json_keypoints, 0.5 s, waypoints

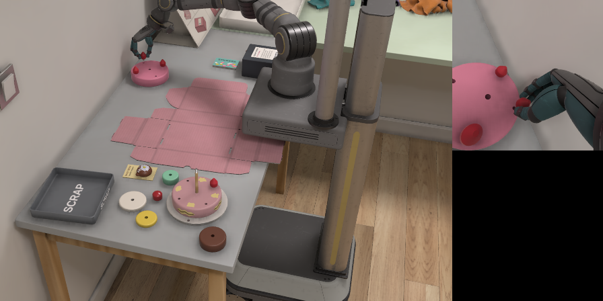R 628 -177 69, 0 0 -100, 89 46 -1, 16, tips 13 24 105, 18 52 106, 3 53 105. Base. Camera -126 1564 1120, 19 -76 -62, -97 -25 1
{"arm": {"points": [629.0, -176.5, 188.6, 612.6, -184.9, 68.7, 644.4, -168.5, 68.6], "thumb": [12.9, 24.3, 104.6], "index": [17.6, 52.4, 105.8], "middle": [3.0, 53.0, 105.0]}, "base": [0.0, 0.0, 0.000]}

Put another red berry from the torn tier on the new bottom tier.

{"arm": {"points": [628.9, -177.5, 176.6, 618.9, -182.4, 56.7, 637.6, -172.8, 56.5], "thumb": [12.9, 30.1, 103.5], "index": [17.4, 48.1, 104.7], "middle": [3.1, 51.0, 104.4]}}
